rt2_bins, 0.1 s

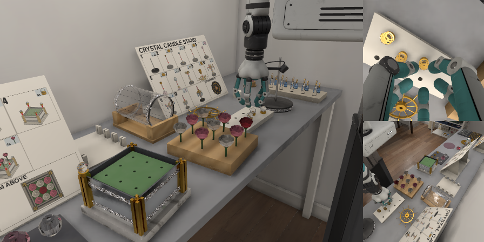R 261 -228 89, 0 0 -100, 64 77 0, 34, tips 0 -25 147, 24 -8 146, 15 20 146, -15 20 146, -24 -8 146. Base. Camera 109 699 431, 38 -83 -41, -91 -40 -3

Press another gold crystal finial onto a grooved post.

0 127 129 116 128 128 128 200 128 128 128 128 128 128 128 128 128 128 128 128 128 128 128 128 128 128
